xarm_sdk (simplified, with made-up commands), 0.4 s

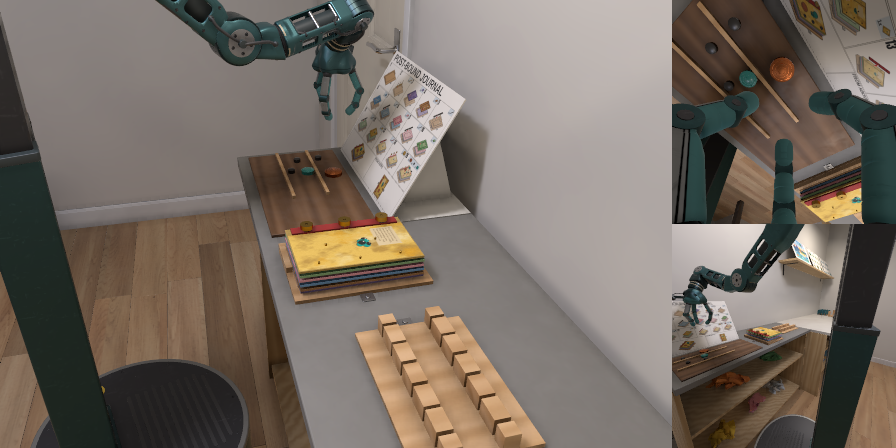R 574 43 175, 0 0 -100, 16 -99 0, 51, tips 0 -34 153, 29 17 152, -29 17 152. Base. Camera -73 -1148 630, 42 76 -49, 88 -48 0
arm.set_servo_cartesian([573.6, 43.0, 175.3, 179.9, 0.0, 9.2])
arm.set_gripper_position(295)
arm.move_thumb(0.0, -34.1, 152.8)
arm.move_index(29.3, 16.9, 152.1)
arm.move_middle(-29.3, 16.9, 152.1)
base.move(0.0, 0.0, 0.0)

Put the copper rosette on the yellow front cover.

arm.set_servo_cartesian([573.5, 43.1, 130.9, 179.9, 0.0, 9.2])
arm.move_thumb(0.0, -34.2, 152.7)
arm.move_index(29.4, 17.0, 152.1)
arm.move_middle(-29.4, 17.1, 152.1)
